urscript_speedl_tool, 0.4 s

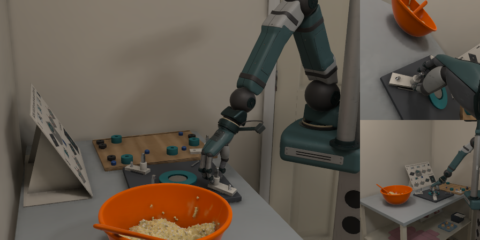R 99 546 1269, 0 100 0, -81 0 -59, 15, tips 16 31 124, 24 64 125, 7 58 125. Base. Camera 606, 0 28 96, 100 0 0

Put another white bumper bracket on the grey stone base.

speedl(in_tool([-0.006, -0.003, 0.021, 0.00, 0.00, 0.01]), a=5)
rq_move(255)
set_thumb([0.000, 0.000, 0.000])
set_index([0.000, 0.000, 0.000])
set_middle([0.000, 0.000, 0.000])
set_base([0.000, 0.000, 0.000])
